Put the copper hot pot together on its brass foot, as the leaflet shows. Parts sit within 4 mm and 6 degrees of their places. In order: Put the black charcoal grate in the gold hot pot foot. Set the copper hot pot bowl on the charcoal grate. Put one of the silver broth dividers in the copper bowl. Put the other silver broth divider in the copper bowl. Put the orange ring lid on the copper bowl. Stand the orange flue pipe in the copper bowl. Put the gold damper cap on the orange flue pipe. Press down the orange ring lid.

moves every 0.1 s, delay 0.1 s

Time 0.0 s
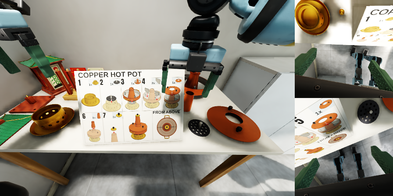C537 R528545313501600499598499481110e589505268 L422528313499600500598501481110e376494254

hold
R500498500 L500498500
R500493500e501505505 L500493499e501492497
R500487499e500506507 L500487499e502484496
R500482500e499500506 L500482500e502479496
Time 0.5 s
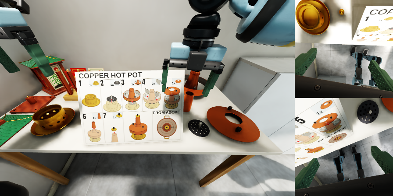C537 R528544313500600499598500481110e590508270 L422528313499600500598501480110e377494254

R500478500e497494505 L500478500501500500500e503476496
R500474500501500500500e496491503 L500474500e504474495
R500476500e496490502 L500476499e504476496
R500479500e496488501 L500479499e503478497
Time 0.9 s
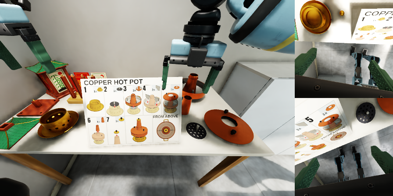C537 R529542315500600500598500481110e589514274 L422526315499600501598501480110e379493254

R500480500e496487501 L500480500e502479498
R500479499e496486500 L500479500e502478498
R500480500e497486500 L500480500e501478497
R500480500e497485499 L500480500e501477497
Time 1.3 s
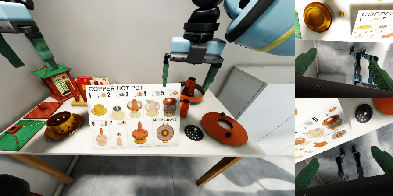C537 R529542318500600500598500481110e588518277 L423526317499600501598501480110e380492256

R500478500e496484499 L500478500e502476497
R500478499e496483498 L500477500e502475496
R500479499501500499500e496483498 L499480499e502476496
R500481500e496484498 L499481499501500500500e501477496
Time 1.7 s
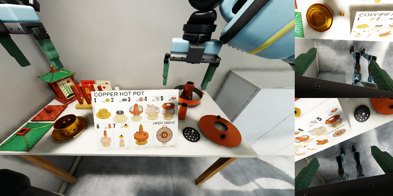C537 R530543322501600501598499481110e587520280 L424527321499600501598501480110e382490258

R500480500500500500500e495485497 L500480500e502476496
R500479500e495484497 L500479501e503475497
R500482500e494484496 L500481501e503476498
R500485501e495484494 L500484501499500500500e503476498
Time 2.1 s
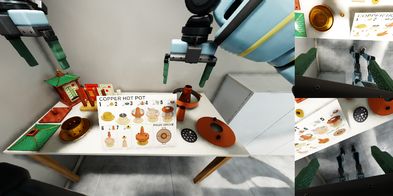C537 R531544326501600501598499481110e586524284 L424528326500600502598501480110e384492262

R500490502499500500500e496485493 L500489501e503476499
Re497492495 L501497502499500500500e502486501
R500503502499500500500 L501502502
L500503502
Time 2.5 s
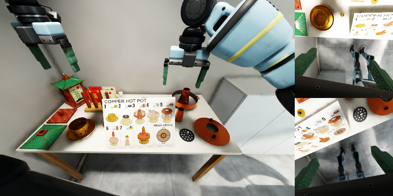C537 R532550333501600500598499481110e585527288 L426534333499600500598501480110e387492268

hold
R500496498
hold
R502501500500500500495 L499499497
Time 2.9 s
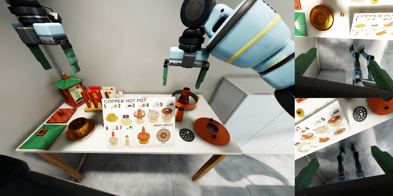C537 R532550333501600499598499481110e585528288 L426534333499600500598501480110e387492268

R504506502e506497497 L498500493
R508513502500500500480e513495494 L495501486
R514522502e520498492 L491502474
R520532503501500500478e524501491 L488503464
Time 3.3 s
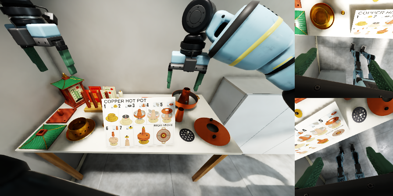C537 R535555334501600499598499481090e588527286 L424534328499600500598501480110e384492265

R525539504e527504489 L486503457
R527543504500500501479e526513491 L485504454
R528545504e524522493 L484506453
R528545505500500500494e521524493 L484505455e475531475
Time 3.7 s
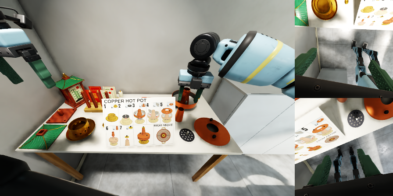C537 R546573335500600499598500481055e599530283 L418536309499600501598501480110e372501253

R528544506e518523493 L486504459e482523474
R527545507e515523493 L489503467e489514475
R525545508e512523494 L492502477e494508481
R522547509e509523496 L495501487e497504488
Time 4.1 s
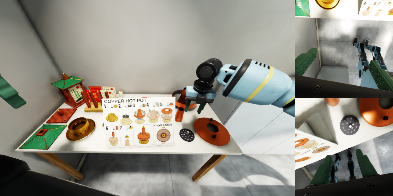C537 R558593338500600499598500481050e607540280 L412538293500600501598501481110e363512242

R519549509e505523497 L498500495
R514550508501500500500e502524498
R510551506e499524499
R506550504
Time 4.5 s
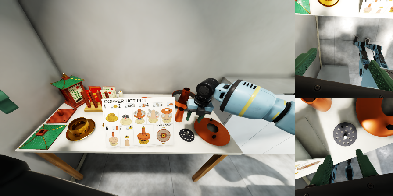C537 R565616342500600500598500481050e609551278 L412539291499600500598501481110e362513239

R503544503
R502536502
R502524501
R501514501
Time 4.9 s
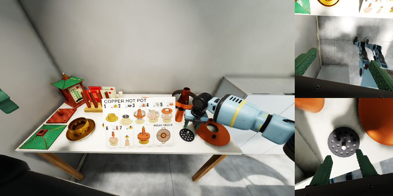C537 R567635343500600500598500481050e607562279 L412539291499600500598501481110e363513239

hold
hold
hold
hold
R500504500
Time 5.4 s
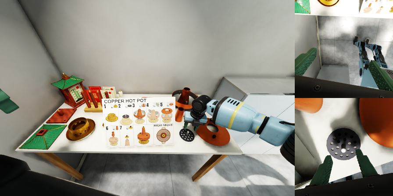C537 R567636343500600500598500481050e607563279 L412539291499600500598501481110e363513239

R500510500500501500490
R499518500
R499523501500500500482
R500524501500500500500e493509502
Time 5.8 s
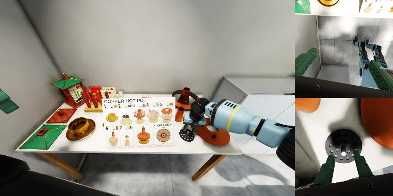C537 R567642343500600500598500481033e606566279 L412539291499600500598501481110e363513239

R501520500
R500513500
R500508500
hold
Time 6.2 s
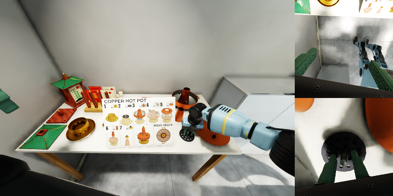C537 R567650343500600500598500481031e603569279 L412539291499600500598501481110e363513239

R500501500
R500500500500500500469
hold
hold
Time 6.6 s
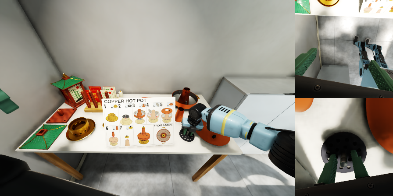C537 R567650343500600500598500481023e603570279 L412539291499600500598501481110e363513239

hold
hold
hold
R500494500
R500488500
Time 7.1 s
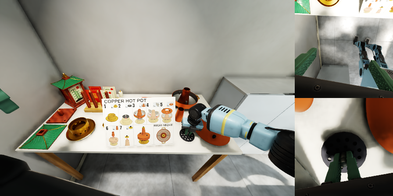C537 R567650343500600500598500481013e603570279 L412539291499600500598501481110e363513239

R499476500
R497465498
R495454498
R493450497e507473501
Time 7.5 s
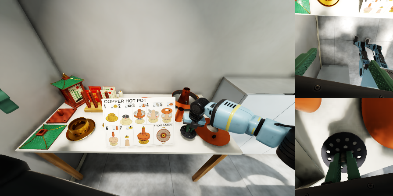C537 R566638343500600500598500480013e605565279 L412539291499600500598501481110e363513239

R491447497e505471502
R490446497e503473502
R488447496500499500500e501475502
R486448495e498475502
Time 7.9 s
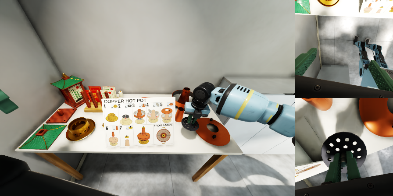C537 R562614341500600500598500481013e608553279 L411538291499600500598501481110e363512239

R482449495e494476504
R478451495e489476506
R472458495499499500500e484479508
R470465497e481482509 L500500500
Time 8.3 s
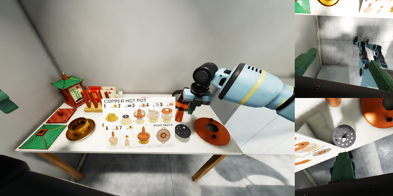C537 R553593339500600500598500481000e606543281 L412538291499600500598501481110e363513239

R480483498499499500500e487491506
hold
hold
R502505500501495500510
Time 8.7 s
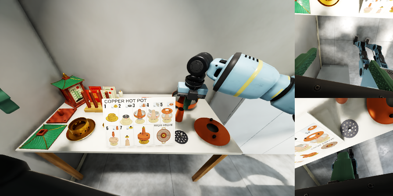C537 R547586338500600500598500483000e600538283 L412539291499600500598501481110e363513239

R503510501502489500500
R507519501503480500500
R510527502505472500510
R512535502507465501500
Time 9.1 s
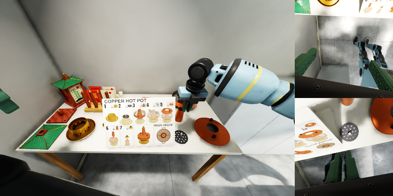C537 R549592339500600503600500506017e603541282 L412539291499600500598501481110e363513239

R513538502507460502510e520520488
R513540501507457503500e519520487
R512540501507457504510
R512540500506457504500
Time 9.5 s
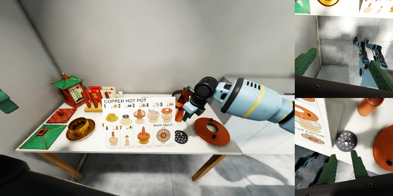C537 R554609340491599511578501562037e611550277 L412539291499600500598501481110e363513239

R512540500504458505508
R511535500503462506500
R509530499503467505500
R506521499502476503500e500510498
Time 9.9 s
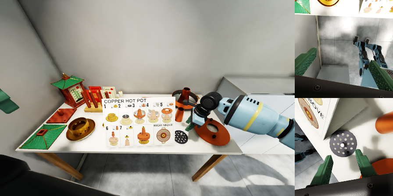C537 R559626339476597507529501596048e615561273 L412539291499600500598501481110e362513239

R504513499501486502500e499504500
R502505500501493501500
R500501500500498500503
hold
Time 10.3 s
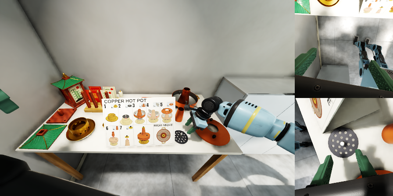C537 R561631339473596503510500599048e615564272 L412539291499600500598501481110e363513239

R500500500500500500500
hold
hold
hold
R498504500
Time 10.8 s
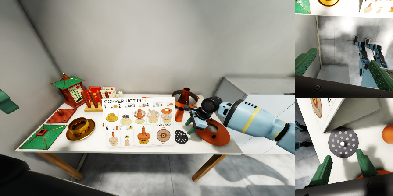C537 R561631339473596503510500599051e615564272 L412539291499600500598501481110e363513239

R495509500500500500493
R493517500
R492522500500500500488
R492526500
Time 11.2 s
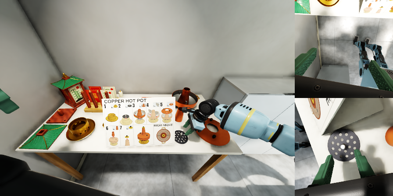C537 R558636339473596503510500599038e614567273 L412539291499600500598501481110e363513239

R492526501500500500495
R493524501
R494519501
R497513500
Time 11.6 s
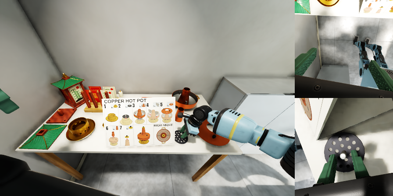C537 R555647339472596503510500599032e609573274 L412539291499600500598501481110e363513239

R499507501
R499503500
hold
hold
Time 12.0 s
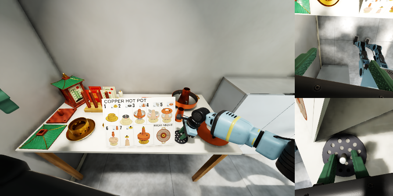C537 R554650339473596503510500599032e608575274 L412539291499600500598501481110e363513239

R500500500500500500469
hold
hold
hold
hold
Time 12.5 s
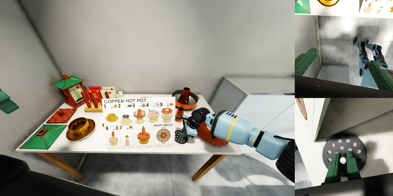C537 R554650339473596503510500599013e608575274 L412539291499600500598501481110e363513239

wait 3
R501498500
R503496500
R507491500
R509487500e507490498
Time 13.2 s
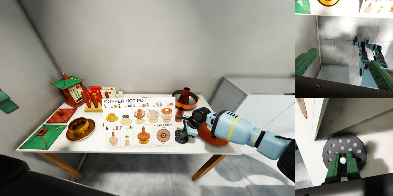C537 R555649339473596503510500599012e608574274 L412539291499600500598501481110e363513239

R510480500e509487498
R511473500e511486497
R508467499500501500500e511484497
R506462500e510481497
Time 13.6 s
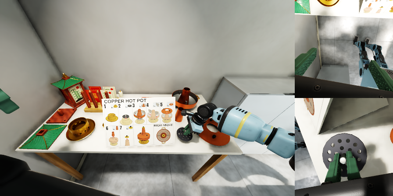C537 R560639339473596503511500599012e612570273 L412539291499600500598501481110e363513239

R502457499500502500500e509480498
R499454498499504500500e508479498
R495451498500507500500e506477499
R492449498500509501500e504476500
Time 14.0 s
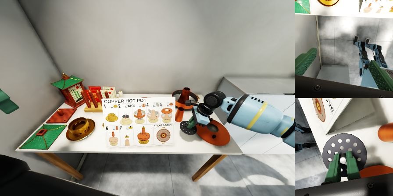C537 R560620339473596504516500599012e616561272 L412539291499600500598501481110e363513239

R487449497500512501500e502477501
R483451496500516500500e499477503
R477457496500521500500e495478505
R471463497500526501500e491479508
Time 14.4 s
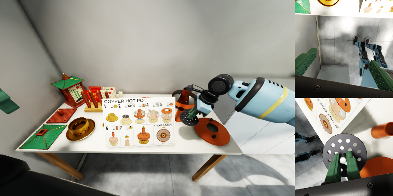C537 R554598338475596510537500593012e618550272 L412539291499600500598501481110e363513239

R468471499499530501500e486481512
R466478500499532501500e480483515
R464483501500534500500e476483516
R464485503500535500500e470483518
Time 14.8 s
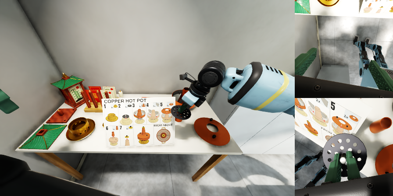C537 R539587337482596520574500567012e611542277 L412539291499600500598501481110e363513239

R464488504500535501500e466485519
R464487505500535501500e462484518
R464488505500535501500e457485517
R464487505500535501500e453485515
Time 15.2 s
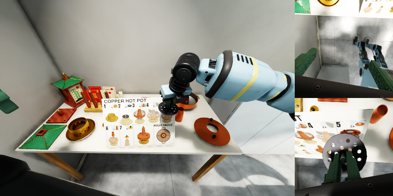C537 R524581338495596527598500520012e596535285 L412539291499600500598501481110e363512239

R464489504500535501500e451487512
R465492503500535500500e448490510
R468493502500531500500e452492506
R473496501500526501500
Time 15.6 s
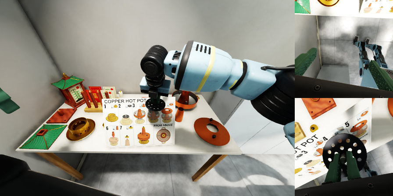C537 R508577340509596526594500467012e574529290 L412539291499600500598501481110e363513239

R481495501501519501500
R489498500500512500500
R495499500
R499500499500501500500
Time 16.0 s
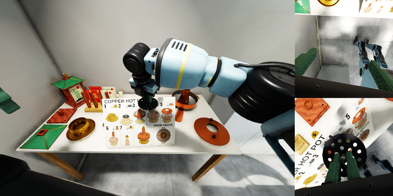C537 R501576341515596523583500444012e561528291 L412539291499600500598501481110e363513239

hold
R500499500
hold
hold
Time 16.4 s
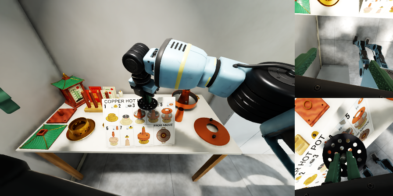C537 R500576341515596523583500444012e560528291 L412539291499600500598501481110e363513239

B503502507
B508507518
B514511531
B519516542
